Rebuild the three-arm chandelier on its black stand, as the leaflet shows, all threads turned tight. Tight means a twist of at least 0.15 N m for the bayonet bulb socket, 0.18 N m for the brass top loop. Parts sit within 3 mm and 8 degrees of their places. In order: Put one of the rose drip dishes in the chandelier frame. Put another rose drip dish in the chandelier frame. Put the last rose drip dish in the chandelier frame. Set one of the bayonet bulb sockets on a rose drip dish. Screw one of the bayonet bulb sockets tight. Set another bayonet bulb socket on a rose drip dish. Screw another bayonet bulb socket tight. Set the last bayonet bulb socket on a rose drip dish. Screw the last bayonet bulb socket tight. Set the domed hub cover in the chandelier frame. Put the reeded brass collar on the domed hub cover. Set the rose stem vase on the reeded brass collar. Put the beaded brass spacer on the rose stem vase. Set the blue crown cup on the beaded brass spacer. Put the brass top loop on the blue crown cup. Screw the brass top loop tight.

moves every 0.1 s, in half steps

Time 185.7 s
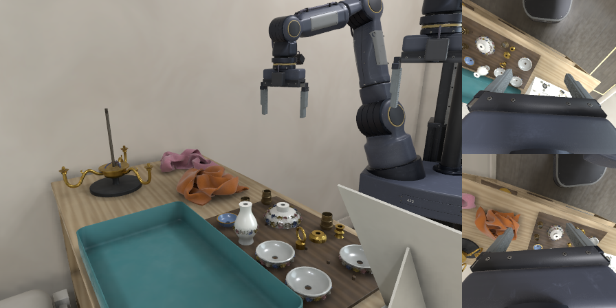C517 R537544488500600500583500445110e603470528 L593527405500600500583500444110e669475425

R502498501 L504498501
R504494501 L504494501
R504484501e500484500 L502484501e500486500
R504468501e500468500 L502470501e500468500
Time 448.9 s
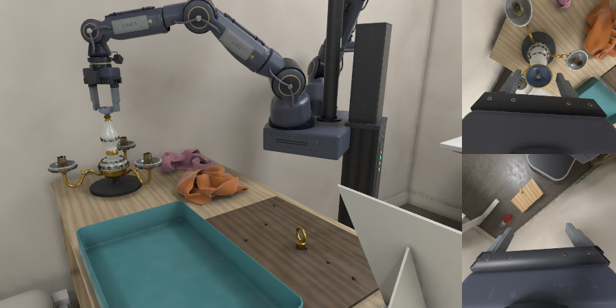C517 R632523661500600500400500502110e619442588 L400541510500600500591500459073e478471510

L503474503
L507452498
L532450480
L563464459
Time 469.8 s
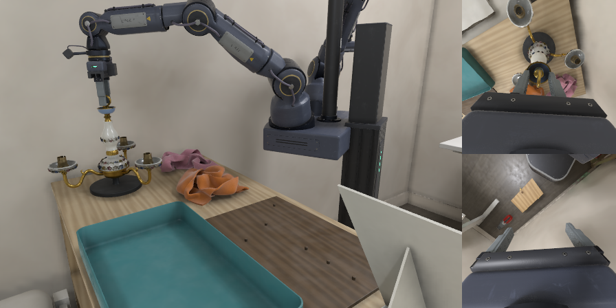C517 R632523661500600500400500502110e619442588 L400536510500600500491500600045e478473507

hold
hold
hold
hold
hold
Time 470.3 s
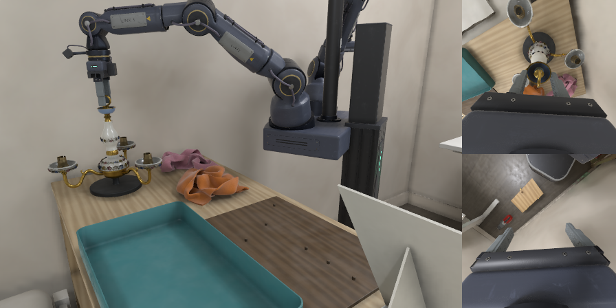C517 R632523661500600500400500502110e619442588 L400536510500600500492500600050e478473507

L502498501500498500500
L504498501500466500500
L506498500500422500500
L504498501502396501500
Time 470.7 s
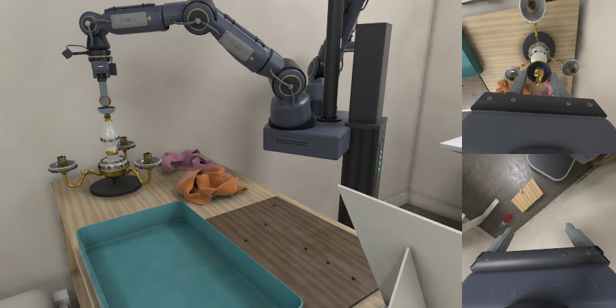C517 R632523661500600500400500502110e619442588 L400536510500600500455500589050e478472508

L504498501500390500500
L503498500500388500500
L502498501500386500500
L503498500500386500500
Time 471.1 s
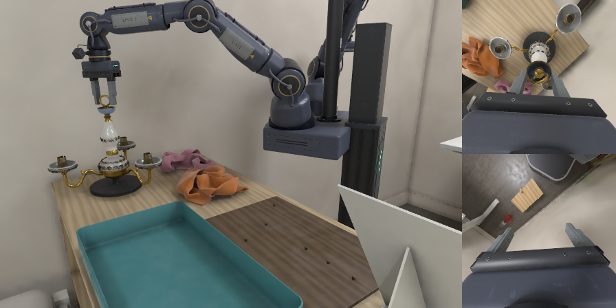C517 R632523661500600500400500502110e619442588 L400536510500600500404500527050e479471510

L503498500500388500500
L503498500500386500500
L503498500500388500500
L502498501500388500500
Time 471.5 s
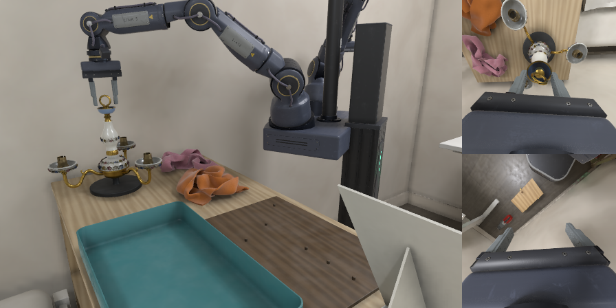C517 R632523661500600500400500502110e619442588 L400536510500600500416500446050e479470513

L503498500500388500500
L503496500500388500500
L503496500500388500500
L503498500500390500500
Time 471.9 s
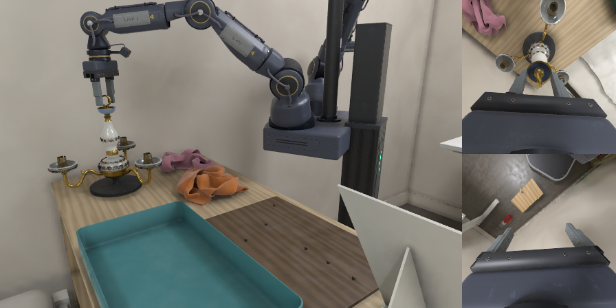C517 R632523661500600500400500502110e619442588 L400536510500600500484500401050e478470516

L503500500500390500500
L503500500500390500500
L502498501502390501500
L502498501502388501500
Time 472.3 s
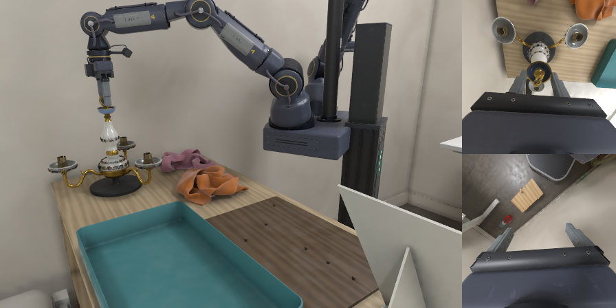C517 R632523661500600500400500502110e619442588 L400536510500600500562500422050e478469519

L503498500500390500500
L503498500500388500500
L503496500500388500500
L502498501500388500500
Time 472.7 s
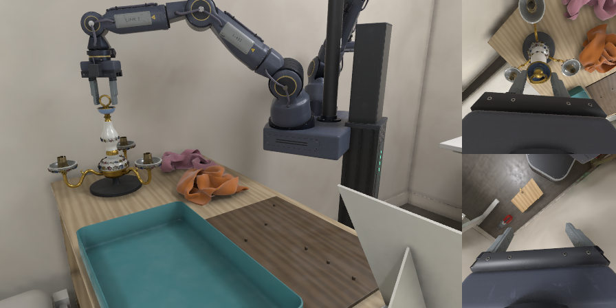C517 R632523661500600500400500502110e619442588 L400536510500600500600500495050e478470522

L502498501500388500500
L503498500502390501500
L503498500502390501500
L503498500500388500500
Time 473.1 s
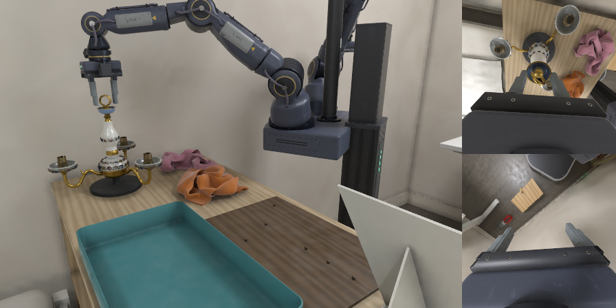C517 R632523661500600500400500502110e619442588 L400536510500600500571500570050e477470525

L503498500500388500500
L503498500500388500500
L501498498500388500500
L500498500500420500500
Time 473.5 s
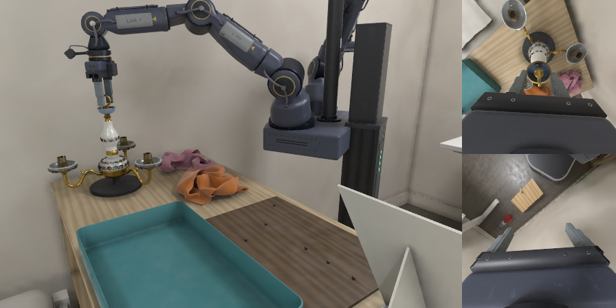C517 R632523661500600500400500502110e619442588 L400536510500600500499500600050e476471528

L502498501500466500500
hold
hold
L504498498499502502460
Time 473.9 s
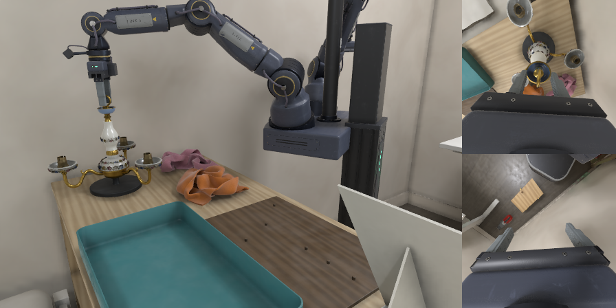C517 R632523661500600500400500502110e619442588 L400536510500600500491500600050e476471529

L503498500499502502460
L503496500500500500460
hold
L501498498500500500460
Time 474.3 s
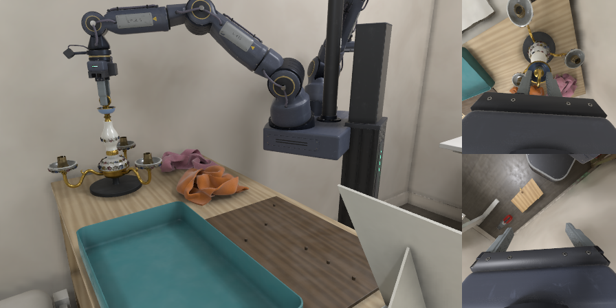C517 R632523661500600500400500502110e619442588 L400536510500600500491500600022e476471529

L503500500500500500471
hold
L502498501
hold
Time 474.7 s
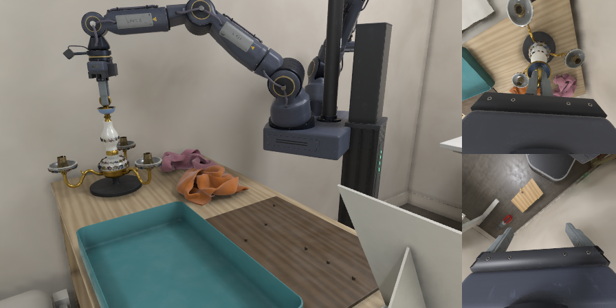C517 R632523661500600500400500502110e619442588 L401536510500600500491500600006e476471529

hold
L502496501500502500500
L502496501500534500500
L502496501500578500500
L502498501500606500500
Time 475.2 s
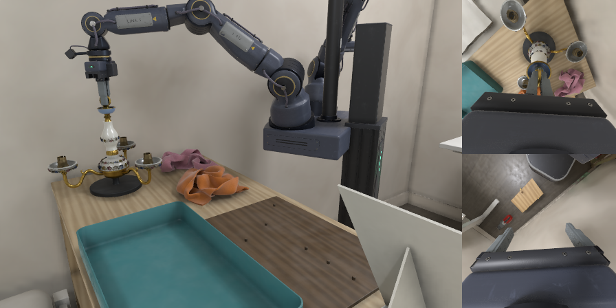C517 R632523661500600500400500502110e619443588 L401536510500600500519500598006e477471528

L502496501500610500500
L502496501500614500500
L502496501500614500500
L503498503500614500500
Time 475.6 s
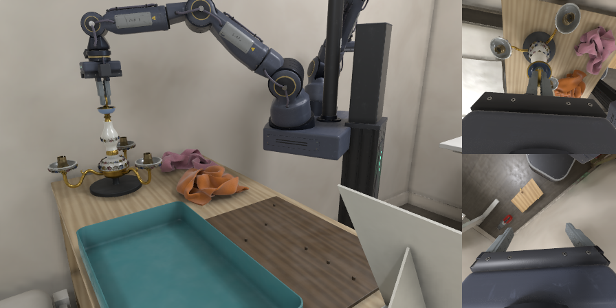C517 R632523661500600500400500502110e619442588 L400536510500600500585500553006e477470524

L503498503500614500500
L503498503500612500500
L503496503500614500500
L505496504500614500500
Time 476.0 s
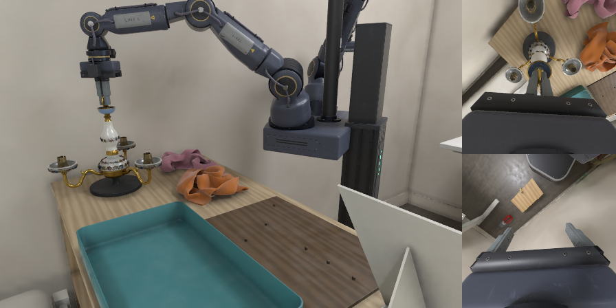C517 R632523661500600500400500502110e619442588 L400536510500600500596500471006e478470521

L505496504500612500500
L506498502500612500500
L506498502500612500500
L506498502500612500500
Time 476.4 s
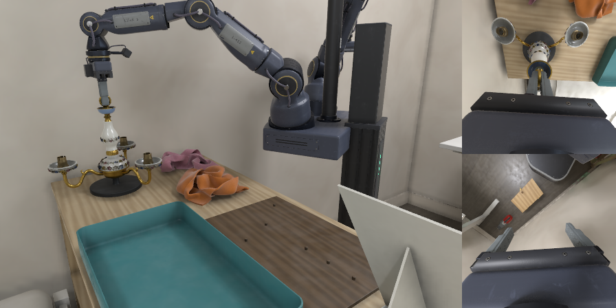C517 R632523661500600500400500502110e619442588 L400536510500600500543500410006e478470518

L506496502500612500500
L506496502500612500500
L507496501500614500500
L507496501500614500500
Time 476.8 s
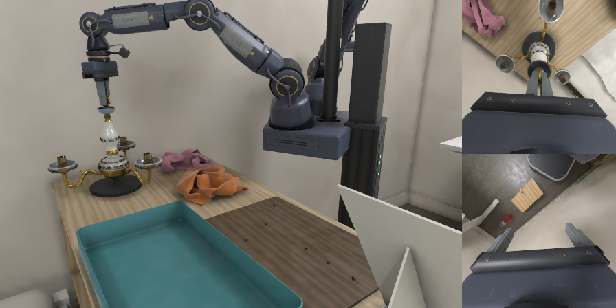C517 R632523661500600500400500502110e619443588 L400536510500600500461500408006e478470515

L506498500500612500500
L506496500500612500500
L506496500500612500500
L506496500500614500500
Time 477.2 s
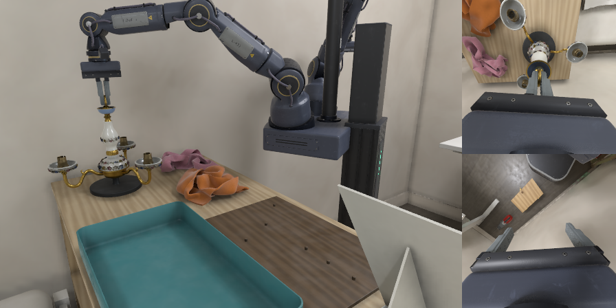C517 R632523661500600500400500502110e619443588 L400536510500600500406500467006e478471512

L504496498499612502500
L504496498499612502500
L504498498500614500500
L504496498500610500500
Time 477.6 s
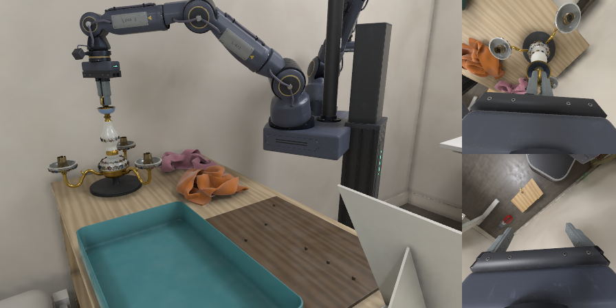C517 R632523661500600500400500502110e619442588 L400536510500600500412500547006e479471509

L504496498499614502500
L503496500499614502500
L501496498500612500500
L501496498500578500500
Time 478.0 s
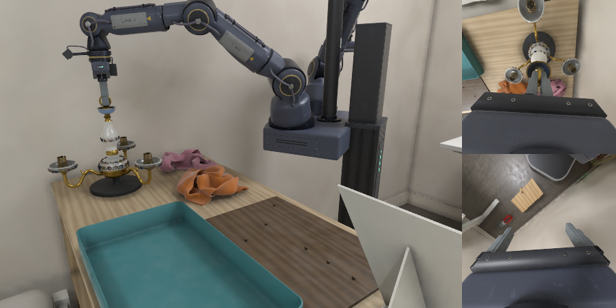C517 R632523661500600500400500502110e619442588 L400536510500600500476500597006e479472507

L503496500500534500500
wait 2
L502496501500500500500
L502496501500500500540
L502496501500500500540
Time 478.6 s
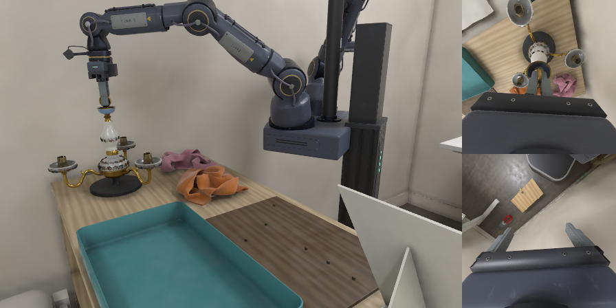C517 R632523661500600500400500502110e619442588 L401536510500600500491500600006e479472506

L502498501500500500540
L502498501500500500540
L503498500500500500533
hold
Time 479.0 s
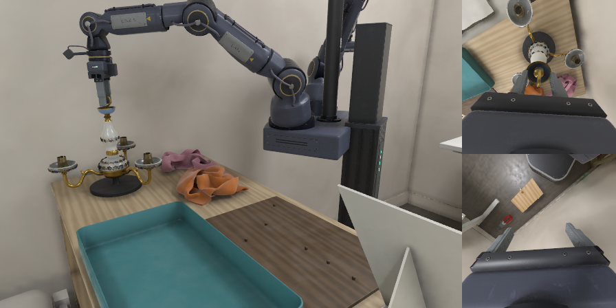C517 R632523661500600500400500502110e619442588 L400536510500600500491500600046e478472506

hold
hold
hold
L503498500500468500500
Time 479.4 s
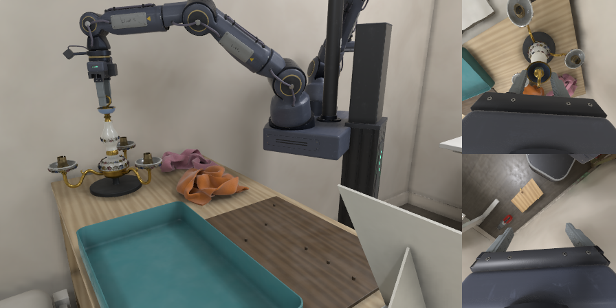C517 R632523661500600500400500502110e619442588 L400536510500600500489500599050e479472506

L503498500500422500500
L502498501500394500500
L502498501500390500500
L503498500500388500500
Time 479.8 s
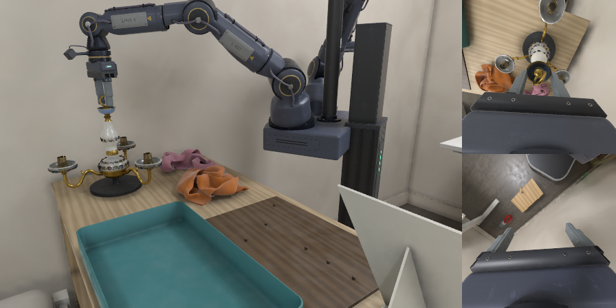C517 R632523661500600500400500502110e619442588 L400536510500600500423500563050e478472508

L503498500499386502500
L502498501499390502500
L502498501500388500500
L503498500502388501500
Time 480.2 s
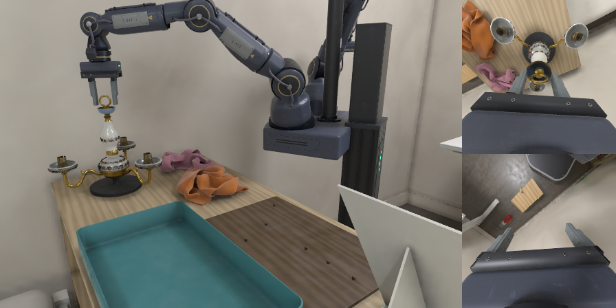C517 R632523661500600500400500502110e619442588 L400536510500600500401500485050e479471511

L503498500500386500500
L503496500500388500500
L502498501500390500500
L503498500500388500500
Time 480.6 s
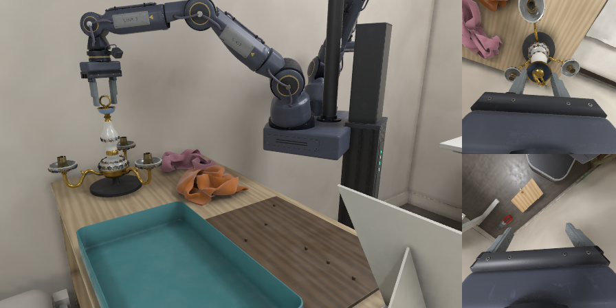C517 R632523661500600500400500502110e619442588 L400536510500600500445500417050e478470514

L504498501502390501500
L503498500502388501500
L503496500500388500500
L502498501500386500500
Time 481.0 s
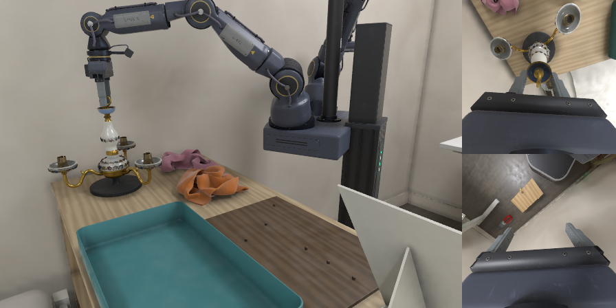C517 R632523661500600500400500502110e619442588 L400536510500600500525500403050e478469517

L502498501500388500500
L503498500502388501500
L503498500502386501500
L503498500500388500500
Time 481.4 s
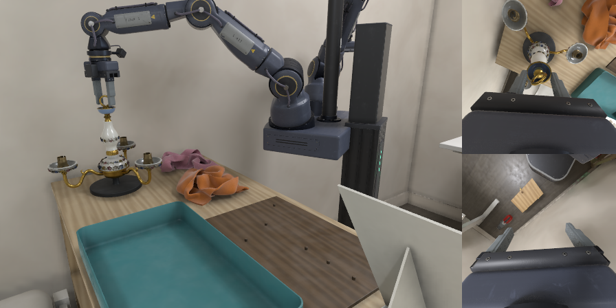C517 R632523661500600500400500502110e619442588 L400536510500600500589500454050e478469520

L503498500500388500500
L503498500500388500500
L502498501502390501500
L502498501502388501500
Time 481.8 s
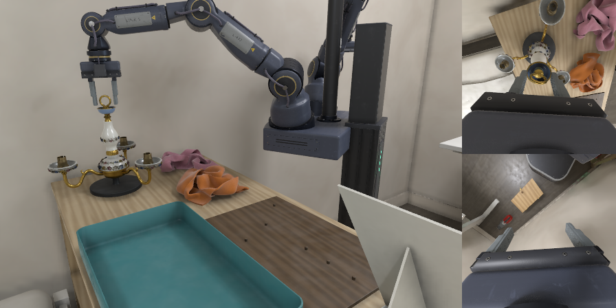C517 R632523661500600500400500502110e619442588 L400536510500600500593500536050e477470523

L503498500500388500500
L503498500500390500500
L503498500500388500500
L503498500500390500500
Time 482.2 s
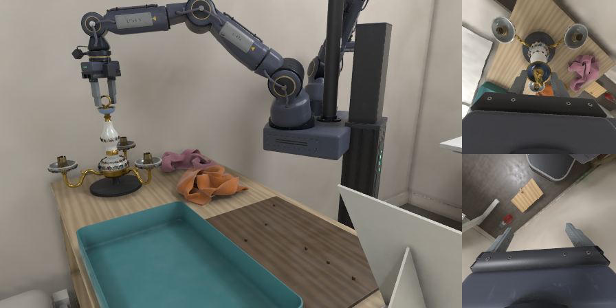C517 R632523661500600500400500502110e619442588 L400536510500600500536500593050e477470526

L501498498500392500500
L501498498500422500500
L502498501500466500500
hold
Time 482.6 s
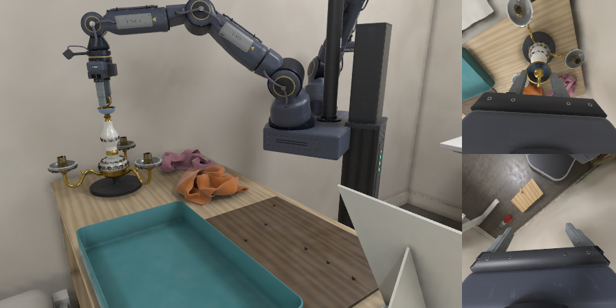C517 R632523661500600500400500502110e619442588 L400536510500600500491500600050e476471528

hold
L503498500499500502460
L503498500499500502460
L503498500500502500460
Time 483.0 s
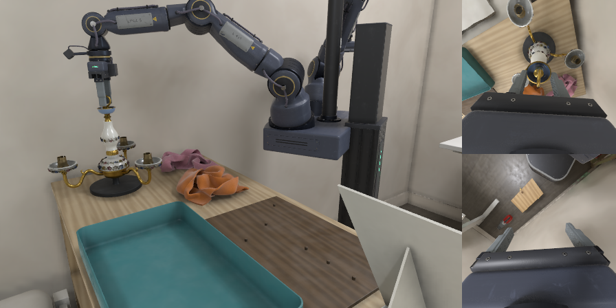C517 R632523661500600500400500502110e619442588 L400536510500600499491501600050e477471529

hold
hold
L503498500502500501461
hold
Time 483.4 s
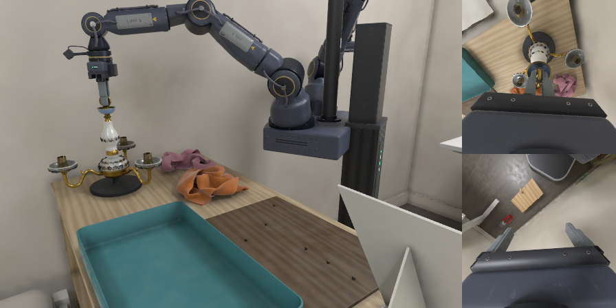C517 R632523661500600500400500502110e619442588 L400536510500600500492500600009e476471528

hold
hold
hold
hold
L502498501500532500500
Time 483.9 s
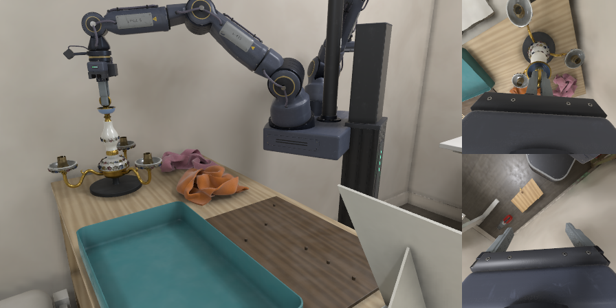C517 R632523661500600500400500502110e619442588 L400536510500600500495500600006e477471528

L502498501500578500500
L502498501500604500500
L502498501500612500500
L502498501500614500500
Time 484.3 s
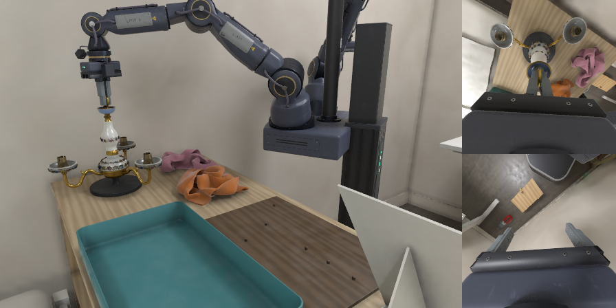C517 R632523661500600500400500502110e619442588 L400536510500600500565500576006e477470525

L502498501500612500500
L503498503500612500500
L503498503500610500500
L503498503500614500500
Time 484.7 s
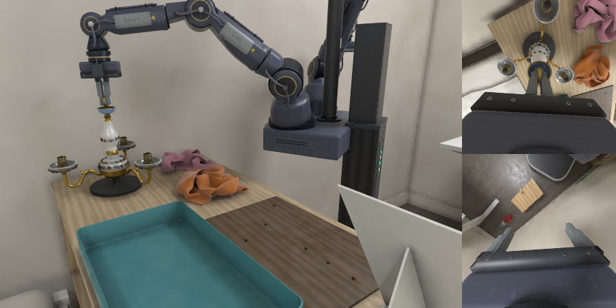C517 R632523661500600500400500502110e619442588 L400536510500600500600500502006e477470522

L503498503499612502500
L505498504499610502500
L505498504500612500500
L506498502500612500500
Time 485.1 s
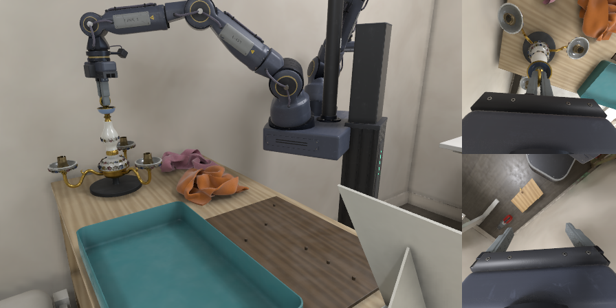C517 R632523661500600500400500502110e619442588 L400536510500600500569500428006e478470519

L506498502500614500500
L506498502500614500500
L506498502500610500500
L506498502500614500500
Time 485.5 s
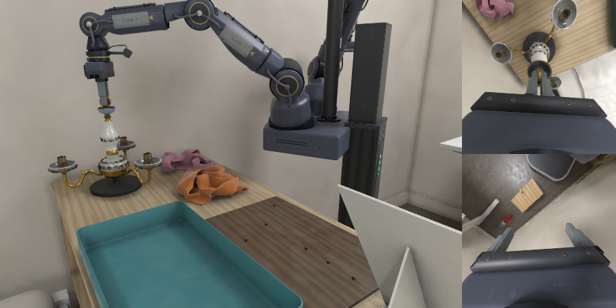C517 R632523661500600500400500502110e619442588 L400536510500600500492500400006e478470516

L507498501500612500500
L507498501500612500500
L506498500500614500500
L506498500500612500500
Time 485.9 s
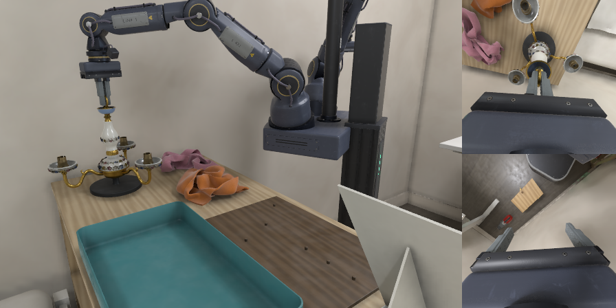C517 R632523661500600500400500502110e619442588 L400536510500600500420500439006e478470513

L506498500500612500500
L506498500500612500500
L504498498500612500500
L504498498500614500500
